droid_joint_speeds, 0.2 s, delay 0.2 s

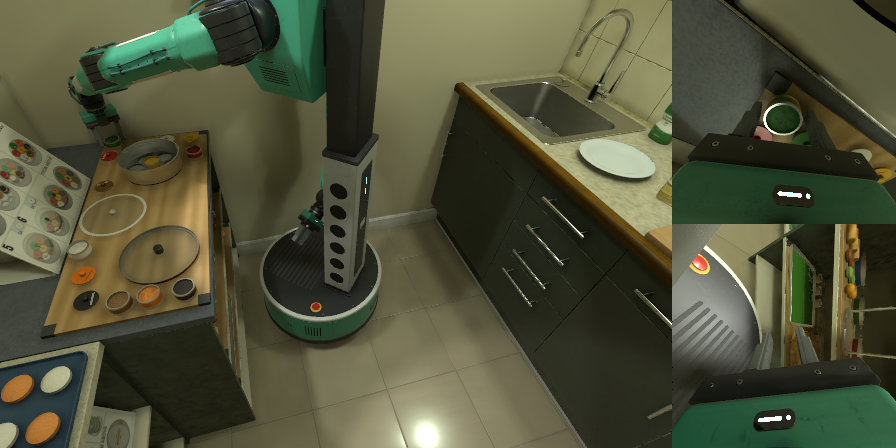R joints -4 5 -93 40 -139 -27 67, 52 96 519, 22 81 -55, 29 48 83, 34. L joints 72 14 -101 34 92 -67 -3, 767 228 861, -1 1 -100, -41 -91 0, 64. Torso joints 785. Base. Camera -506 918 1613, 30 -64 -71, -90 -44 2

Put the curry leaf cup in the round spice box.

[0.00, 0.00, 0.00, 0.00, 0.00, 0.00, 0.00, 0.69, 0.00, -0.02, 0.01, -0.03, 0.01, -0.01, -0.02, 0.66, 0.000, 0.000, 0.000, 0.00]
